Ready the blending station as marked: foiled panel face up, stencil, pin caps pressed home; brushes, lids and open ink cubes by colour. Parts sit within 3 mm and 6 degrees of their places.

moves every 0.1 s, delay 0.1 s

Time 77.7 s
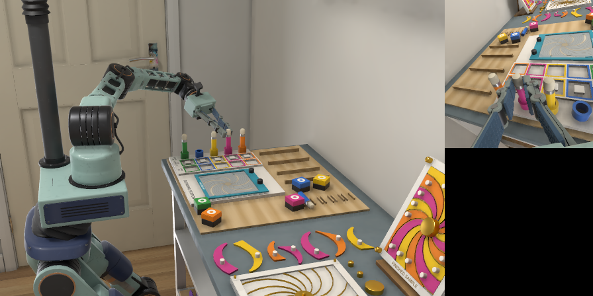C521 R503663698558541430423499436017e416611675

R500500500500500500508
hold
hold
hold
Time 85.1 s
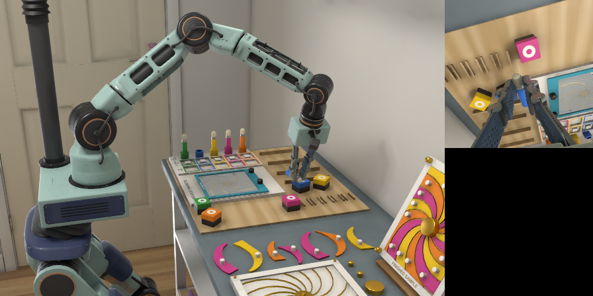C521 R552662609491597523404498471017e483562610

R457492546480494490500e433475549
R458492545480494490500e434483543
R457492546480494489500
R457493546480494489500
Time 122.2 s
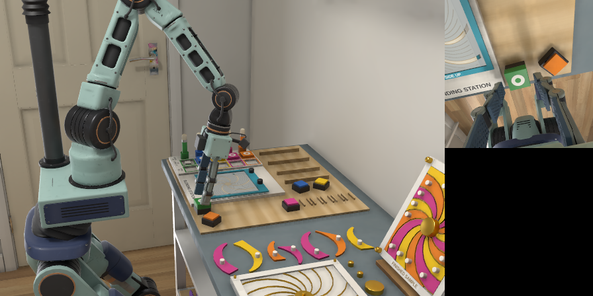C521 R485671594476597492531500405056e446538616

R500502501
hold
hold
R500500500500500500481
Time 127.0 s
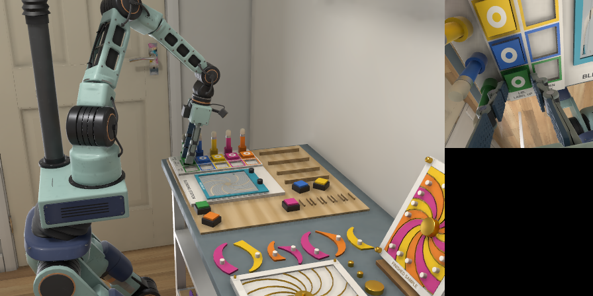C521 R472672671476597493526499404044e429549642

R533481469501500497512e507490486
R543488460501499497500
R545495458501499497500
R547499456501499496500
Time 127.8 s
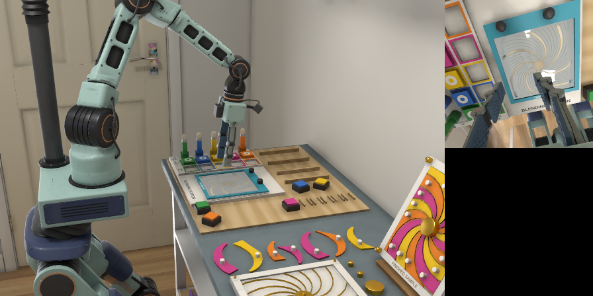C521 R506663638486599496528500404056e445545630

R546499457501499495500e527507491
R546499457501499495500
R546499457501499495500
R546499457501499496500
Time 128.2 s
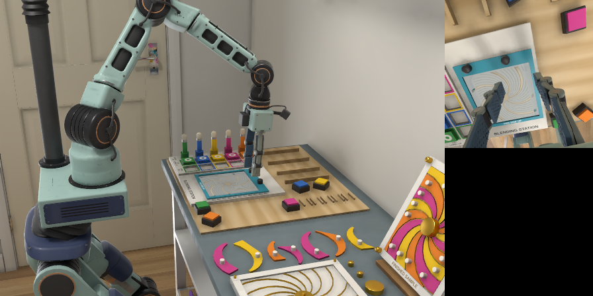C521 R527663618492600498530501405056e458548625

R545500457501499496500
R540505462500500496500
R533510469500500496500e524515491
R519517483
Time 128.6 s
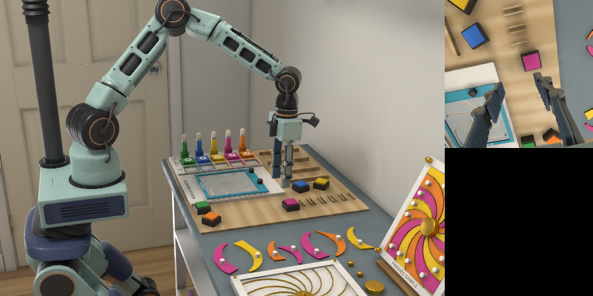C521 R545664600497600499531500405056e472555619

R508521493500500498500
R501514500
hold
R500500500
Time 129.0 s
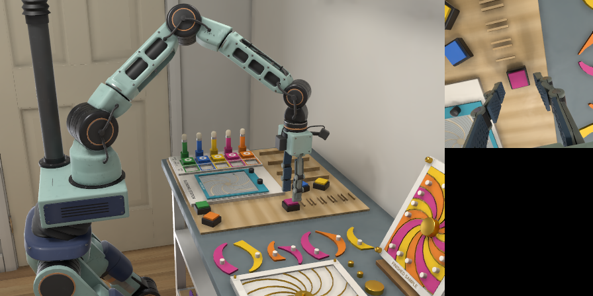C521 R548671597499600500531500405056e475558618

hold
R500501500
R500506500
R500512500
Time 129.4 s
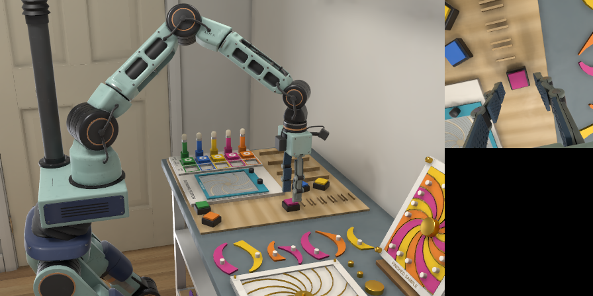C521 R548671597499600500531500405056e475558618

R500514500500501500500
R499511500
R500509500
R500506500
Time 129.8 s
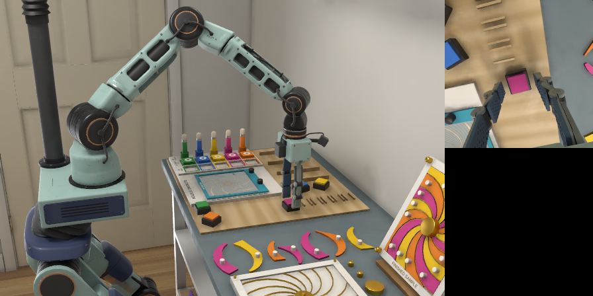C521 R548676597499600500530500405056e477560619

R500503501
R500502501
hold
hold
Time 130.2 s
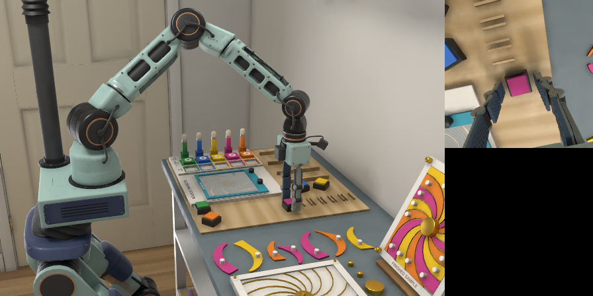C521 R548678597499600500530500405056e477561619

R500499500500500500481
hold
hold
hold
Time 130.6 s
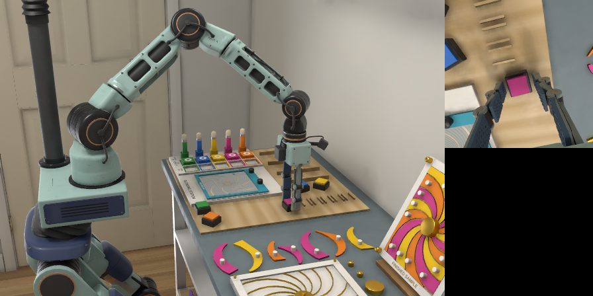C521 R548678597499600500530500405046e477561619

hold
hold
R499488500
R497477504
R489472521e479485509
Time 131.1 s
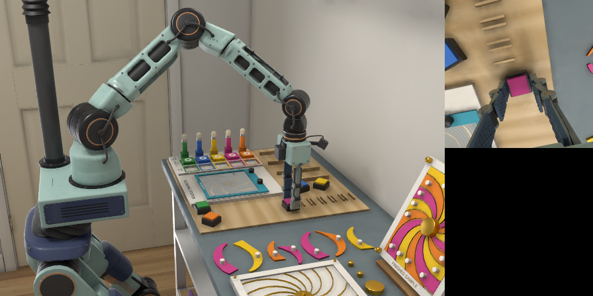C521 R548674597499600500530500405039e475558619

R480476539500501500500e471484517
R474486550e468486520
R471494554500501500500e470490521
R470498557
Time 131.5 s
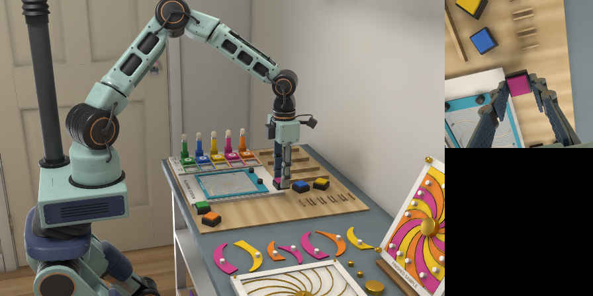C521 R539666615500600500529500404039e461552627

R471498557500501501500
R471498556
R471499556500501500500
R470498557500501500500e474501519
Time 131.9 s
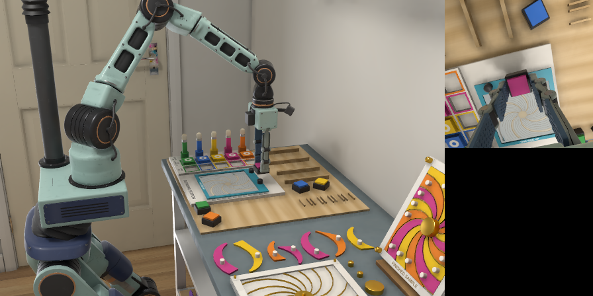C521 R527665640499600499528499404039e450550635

R471498556501501501500e477504519
R474503549501501501500
R478508541
R487515526
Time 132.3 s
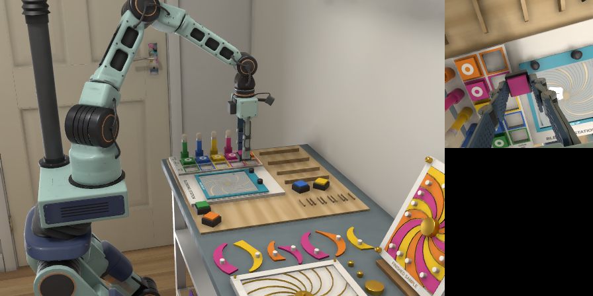C521 R515666663499600499526499404039e441552642

R495520511
R499515502
hold
hold
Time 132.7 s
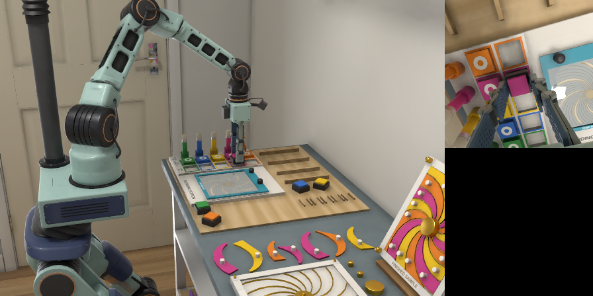C521 R512672668499600499526499403039e442555645

R500500499500501500500
hold
R500500500500500500500
hold
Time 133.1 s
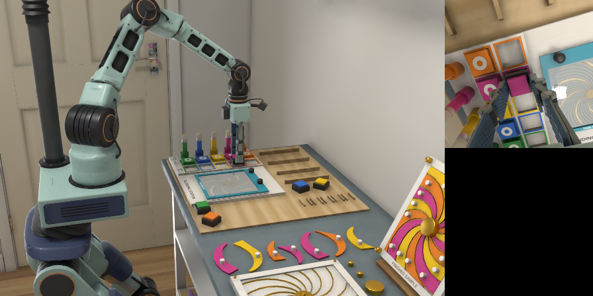C521 R512672668499600499525500403039e442555645

R500502500
R500505500
R500507500
R500506500
R500504500
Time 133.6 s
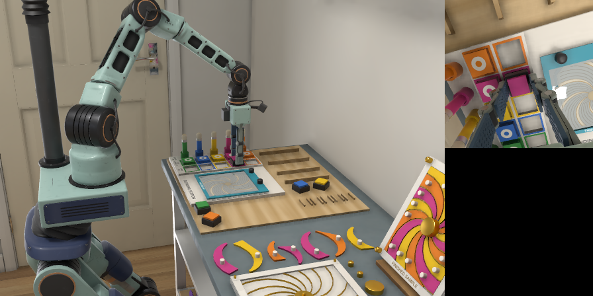C521 R512674668499600499526500403039e443556645

hold
hold
R500500500500500500504
hold
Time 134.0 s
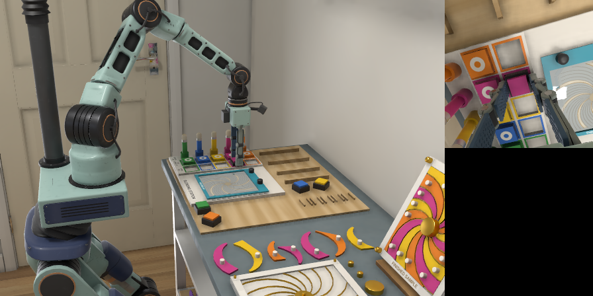C521 R512675668499600499526500403040e443556646

hold
hold
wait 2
R501489500
R504478497500499500500
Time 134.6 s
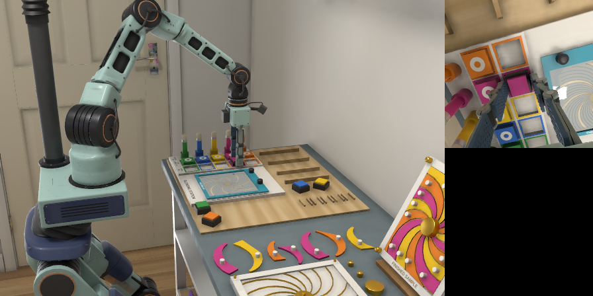C521 R512673668499600499526499403043e442555645

R517475485500497500500
R532479472500494500512e516497488
R542487464500493500500e526503489
R546494461500492500500e533507488
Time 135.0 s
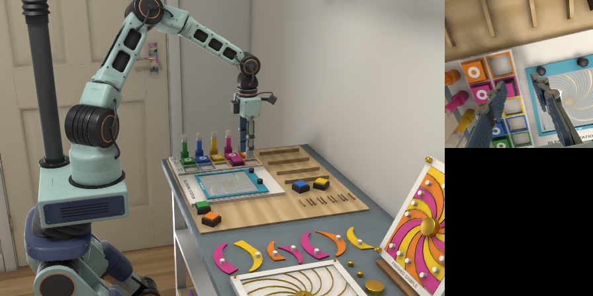C521 R522664660499600499532500405051e445553641

R548498459500492500500e536510487
R548498459500492500500
R547498460500492499500
R546499460500492499500
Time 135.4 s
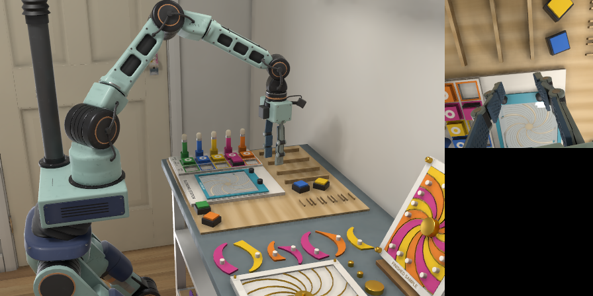C521 R545663640499600500544500410055e465559633

R541504464500493500500
R534510471500494499500
R520517484
R507520494500499499500
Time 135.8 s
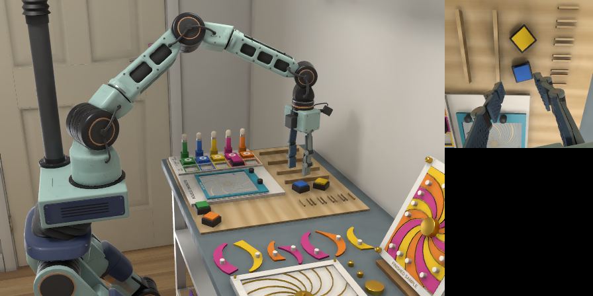C521 R559667627499600500552501415055e477566626

R501513500e502507505
R500505500
hold
hold
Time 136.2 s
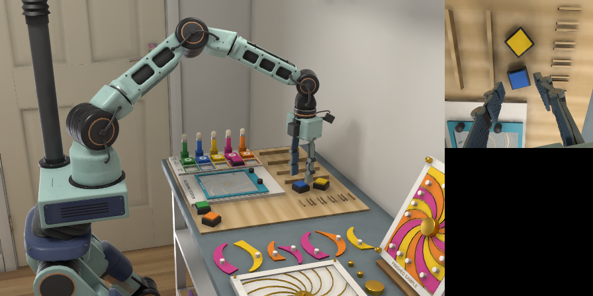C521 R560671626499600500552500415055e478568627

R500506500
R500512500
R500514500
R500512500
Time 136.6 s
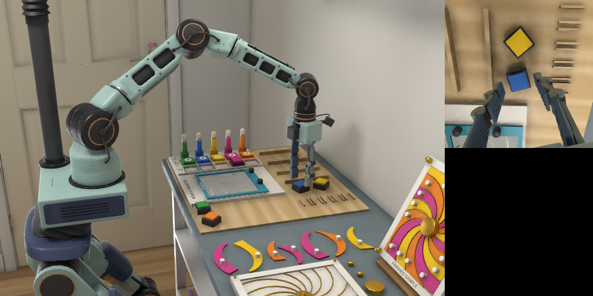C521 R560675626499600500552500415055e479570628

R500509500
R500506500
R500503500
R500502500
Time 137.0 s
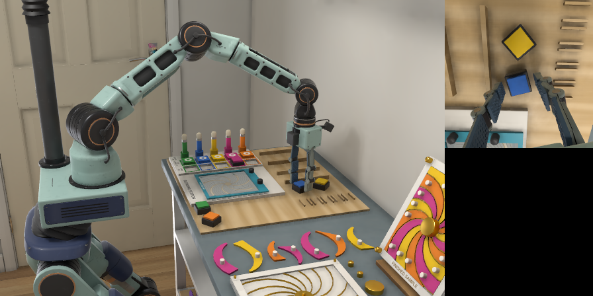C521 R560678626499600500552500415055e480571628

hold
R500500500500501500481
R500500500
hold
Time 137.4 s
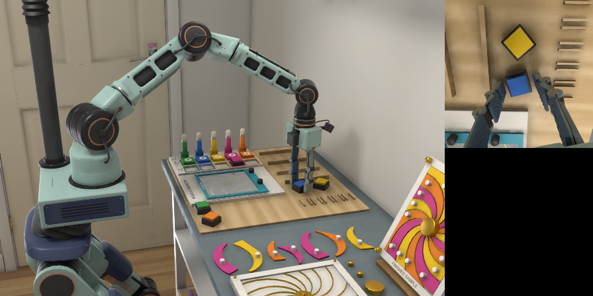C521 R560678626499600500552500414042e480571628

hold
hold
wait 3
R499488500
R495476502
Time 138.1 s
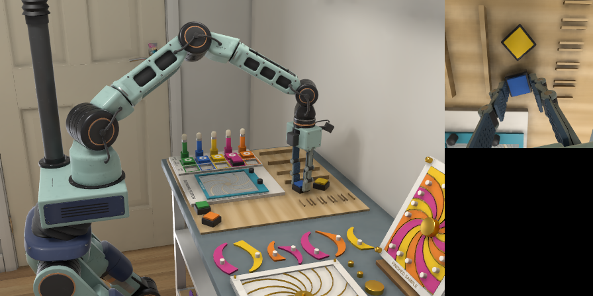C521 R560676626499600500552500414039e479570628

R478472510500502500500
R459476519500504500500
R447484526500506500500e455469514
R443494526499507500500
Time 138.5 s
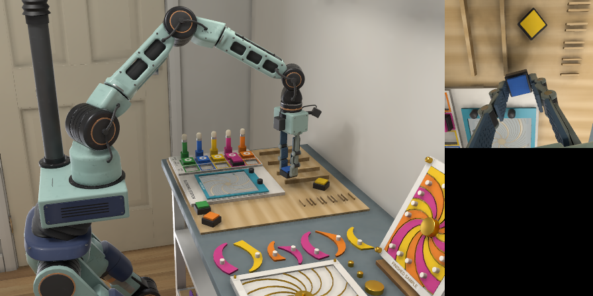C521 R547666632500600500548500412039e470561629

R442499527499507501500
R441498527500506501500
R442498527500506501500
R441498528500506501500e458484503
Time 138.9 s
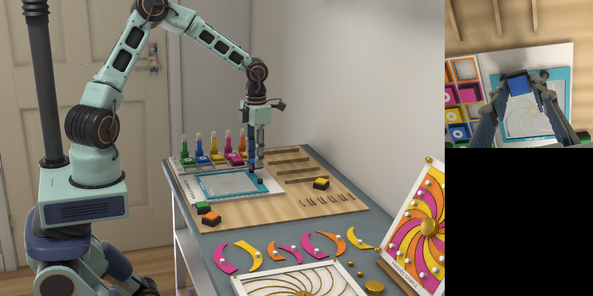C521 R519665646500600500538500407039e445547633

R442498527500506501500
R443499527500506501500
R448502524500506501500
R458507520500505501500
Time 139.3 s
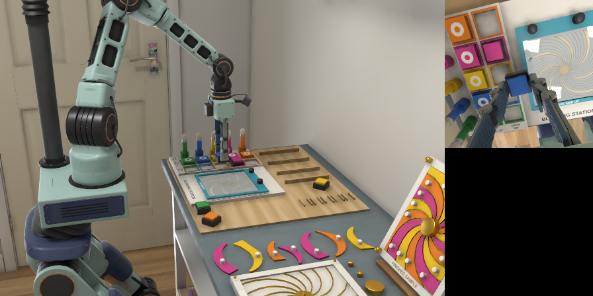C521 R494665658501600500529499404039e429542632

R474515512500503501500
R489520505
R498515501
hold
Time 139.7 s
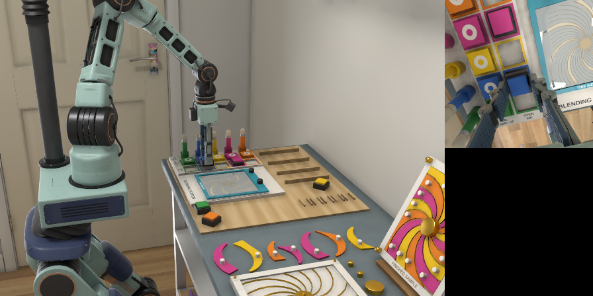C521 R487672661500600499526499404039e427543635

hold
hold
R500502501
R500505501
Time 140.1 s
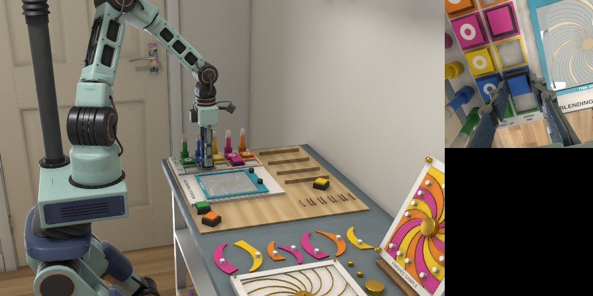C521 R487672661500600500526500404039e427543636

R500506500
R500506499
R500504500
hold
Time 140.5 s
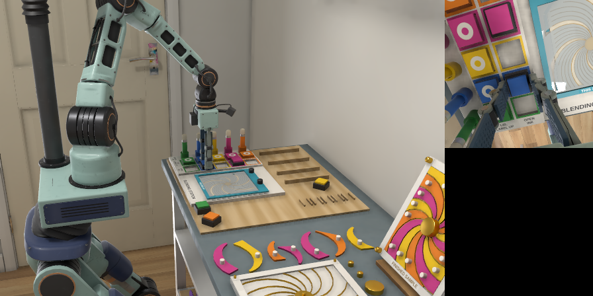C521 R487674661500600499526500404039e428544637

hold
hold
R500500500500501500504
hold
hold
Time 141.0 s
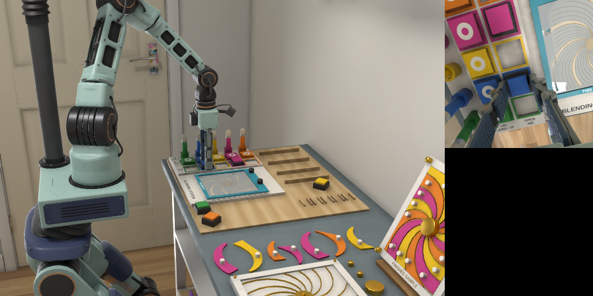C521 R487675661500600500526500403041e428544637

hold
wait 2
R501488500
R505476498500498500500e493492490
R523474492500494500500
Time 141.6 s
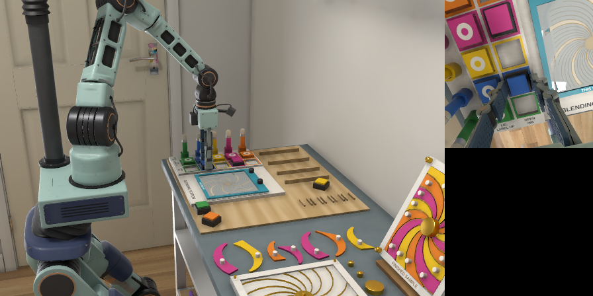C521 R488671661500600500526500403043e426542634

R543481486500490500512
R557489481500487500500
R560496480499486500500
R562498480500486500500
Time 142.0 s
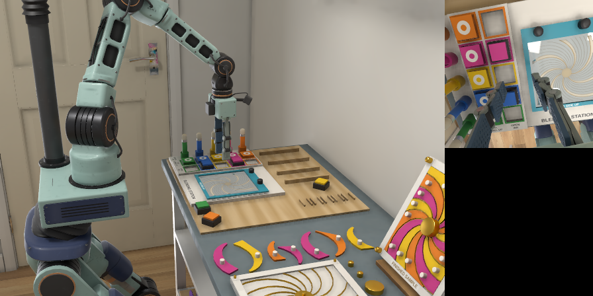C521 R503664656500600500539500408054e435543633

R562499480500486500500e543519502
R560498480500486500500e542521501
R560499481500486499500e543523496
R562499480500486499500e544525492
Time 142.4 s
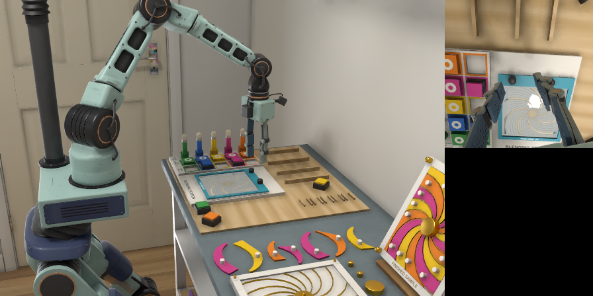C521 R530663647498600499558500418055e454552634

R561499480501486499500e544528489
R562498480501485499500
R558500481500486499500
R552503483500488499500
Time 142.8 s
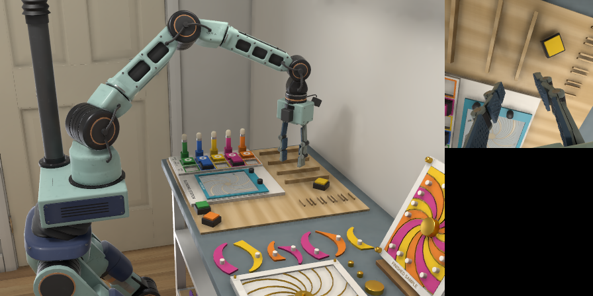C521 R561663636498600499576501435055e480570627

R543509487501490499500
R527517493501494498500
R512521497
R503514501
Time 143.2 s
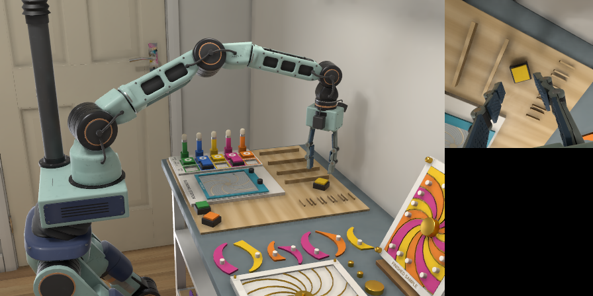C521 R576668631498600500584501445055e491583621

R500504501500500499500
hold
hold
R500507500
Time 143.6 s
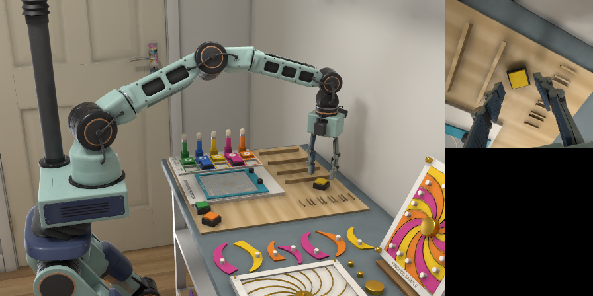C521 R576671631499600500584501445055e491583621

R501513501
R500514501
R500512500
R500509500
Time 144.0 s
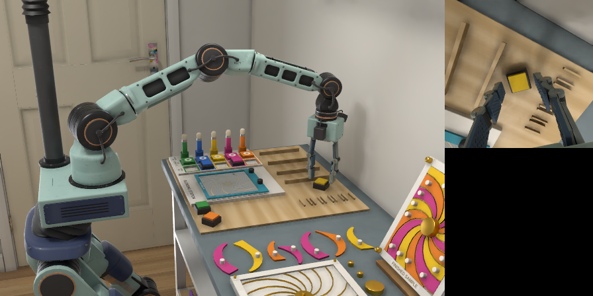C521 R576675631499600500584500445055e492585621

R500506500
R500503500
R500502500
hold
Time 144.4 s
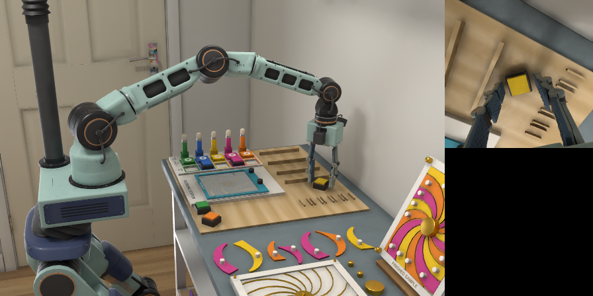C521 R576678631499600500584500445055e492586622

R500500500500500500481
hold
hold
hold
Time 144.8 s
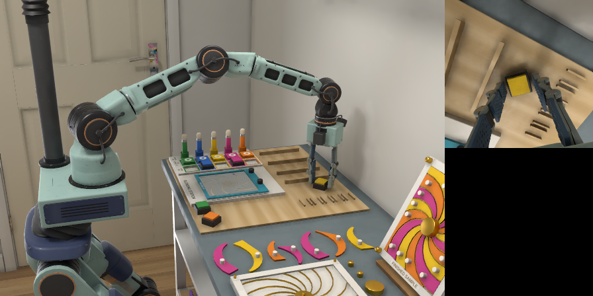C521 R576678631499600500584500445039e492586622

hold
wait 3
R499488501
R494476503500502500500
R475475511500507500500e477470515
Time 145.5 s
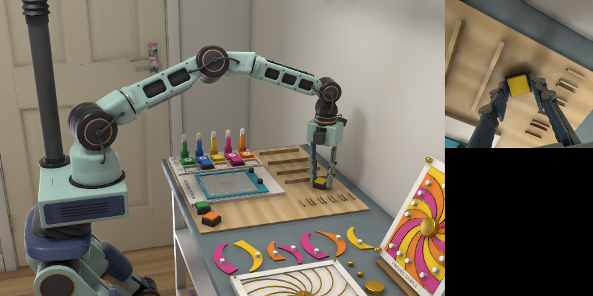C521 R576676631499600500584500445039e491585622

R454482519500512500500e462458525
R443488525500515500500
R439493525499516501500
R439497525499517501500
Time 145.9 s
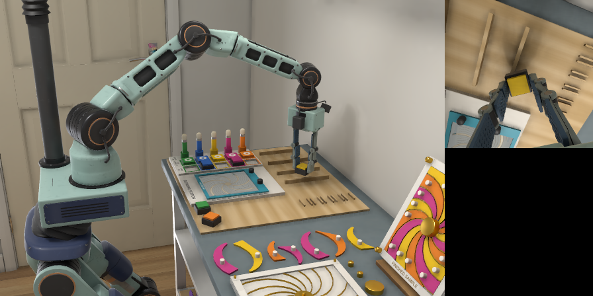C521 R559668639500600500574500433039e477568630

R438497526500517501500
R438496526500517501500e453476513
R439496526499516501500e453480512
R441497526499516501500e456483508
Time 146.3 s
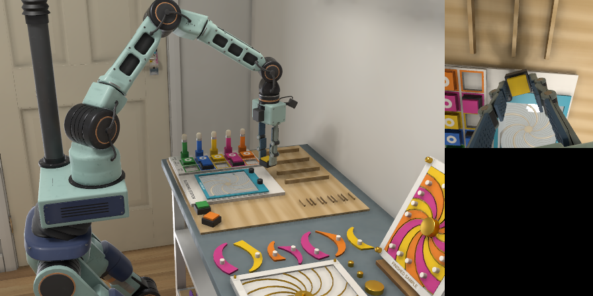C521 R529666652500600500551500414039e450552637

R442498524500516501500e458485504
R447501522500514501500
R455505519500512501500
R472514512500508501500
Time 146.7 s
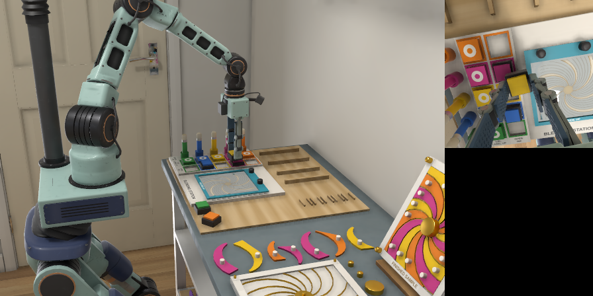C521 R507665661500600500533500406039e437547638

R489521505
R497516502
hold
R500499499500500500500
